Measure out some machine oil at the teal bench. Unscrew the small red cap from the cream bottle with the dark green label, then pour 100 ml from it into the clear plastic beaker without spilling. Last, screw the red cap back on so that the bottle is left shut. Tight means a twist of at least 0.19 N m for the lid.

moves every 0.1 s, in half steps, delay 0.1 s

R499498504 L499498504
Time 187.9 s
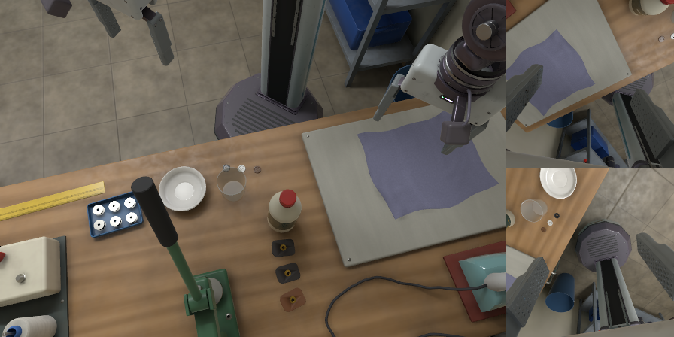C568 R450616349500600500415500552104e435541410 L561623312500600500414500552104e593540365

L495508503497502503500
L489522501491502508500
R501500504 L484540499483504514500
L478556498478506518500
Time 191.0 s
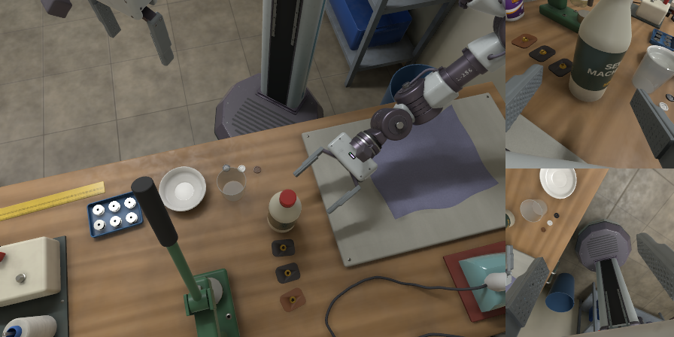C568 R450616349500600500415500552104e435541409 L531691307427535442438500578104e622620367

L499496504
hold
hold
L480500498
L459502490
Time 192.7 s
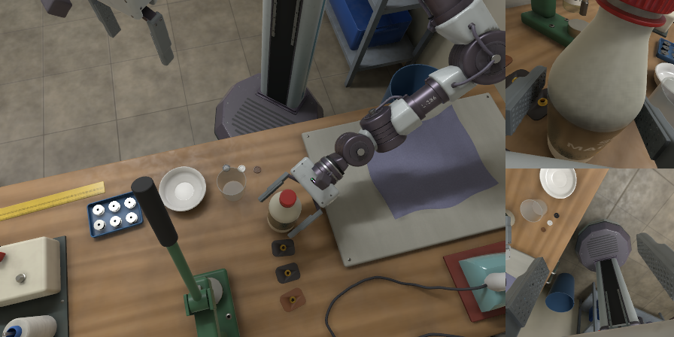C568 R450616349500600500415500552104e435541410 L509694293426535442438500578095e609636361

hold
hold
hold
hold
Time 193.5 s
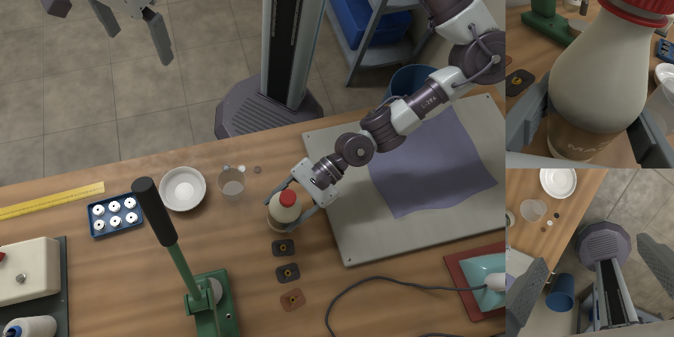C568 R450616349500600500415500552104e435541409 L509694293426535442438500578071e609636361

L500454500
L499448502498500501500
L499452502
L499462504
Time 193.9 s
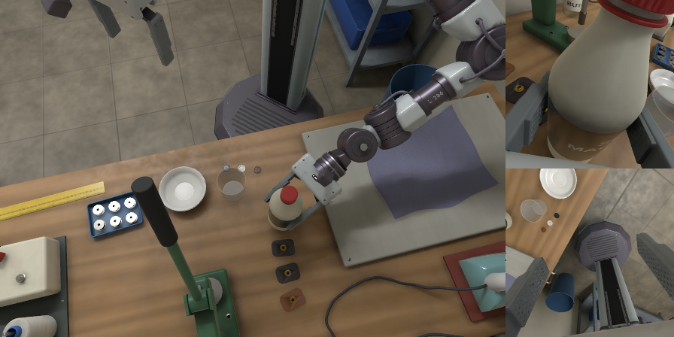C568 R450616349500600500415500552104e435541410 L510687293427535442438500578070e611632360

L499476504
hold
hold
hold
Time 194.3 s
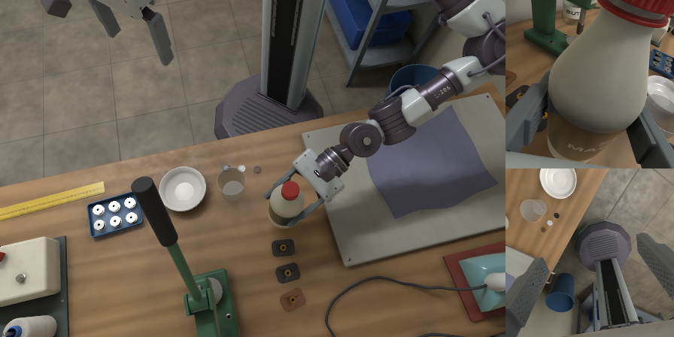C568 R450616349500600500415500552104e435541410 L510682293426534441438500578070e613629360

R515510506500494500460 L496496522
R531524507500488500460e507508492 L493496544500502500500
R550542509500480500460e506514485 L489496572
R562550510498476499460e508520479 L486496588500504500500
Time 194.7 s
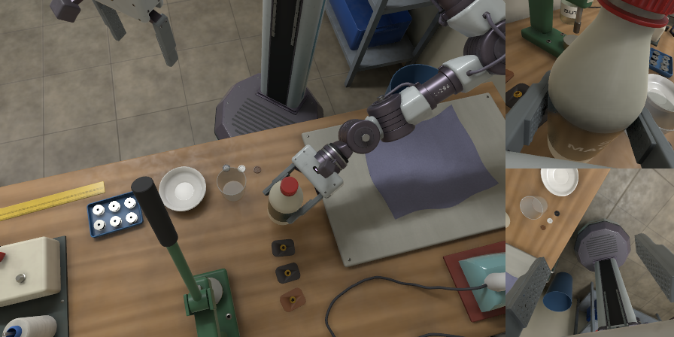C568 R453618349500600500413500549096e435541409 L509682296426534442438500578070e614629361

R574562512498470499462 L479498604500504500500
R582568512500468500500 L473498611499506502500e502518513
R586570511500466500500 L464496613499506502500
R585570509500466500500 L457498608
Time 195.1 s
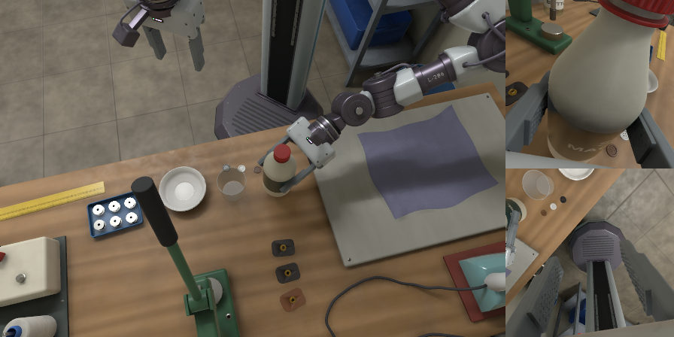C568 R467630350500600500405500531061e437546404 L505682315425534444440500580070e615630364

R583568510499466498500 L452498605500504500500
R576564510499470498500 L448498599500506500500
R568556510499474498500 L450496585
R558548509500476500500 L456496572499504502500
